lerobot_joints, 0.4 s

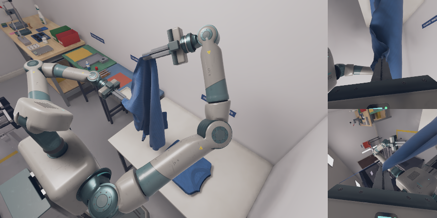R joints 105 22 -53 72 -33 90 85, 511 6 879, -45 80 -41, -33 -57 -75, 3. L joints 110 73 -113 133 -19 24 -74, 461 129 560, 14 -96 -25, 99 14 0, 3. Torso joints 908. Base. Camera 68 -485 1276, 50 45 -74, 66 -75 0
{"right_j1.pos": 105.2, "right_j2.pos": 22.4, "right_j3.pos": -53.0, "right_j4.pos": 71.8, "right_j5.pos": -32.7, "right_j6.pos": 90.3, "right_j7.pos": 84.7, "right_grip.pos": 2, "left_j1.pos": 110.2, "left_j2.pos": 73.5, "left_j3.pos": -113.0, "left_j4.pos": 133.0, "left_j5.pos": -19.3, "left_j6.pos": 24.3, "left_j7.pos": -73.7, "left_grip.pos": 2, "t1.pos": 908.4, "forward.pos": 0.0, "left.pos": 0.0, "turn_left.pos": 0.0}

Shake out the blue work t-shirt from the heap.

{"right_j1.pos": 104.1, "right_j2.pos": 32.0, "right_j3.pos": -55.8, "right_j4.pos": 81.2, "right_j5.pos": -33.8, "right_j6.pos": 81.3, "right_j7.pos": 98.4, "right_grip.pos": 0, "left_j1.pos": 124.4, "left_j2.pos": 73.9, "left_j3.pos": -113.5, "left_j4.pos": 123.3, "left_j5.pos": -26.0, "left_j6.pos": 44.1, "left_j7.pos": -59.1, "left_grip.pos": 0, "t1.pos": 908.4, "forward.pos": 0.0, "left.pos": 0.0, "turn_left.pos": 0.0}
